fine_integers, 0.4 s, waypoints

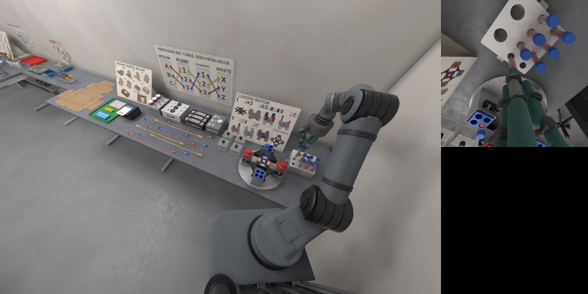R 499 -322 977, 1 0 -100, -59 -81 -1, 19. Base. Camera 14 165 1632, 61 -3 -79, -5 -100 0
49872,-32177,97721,-29840,9674,-96,1948,0,0,0

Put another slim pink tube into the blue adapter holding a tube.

51444,-28245,104865,-29840,9692,10,1367,4,-3,0
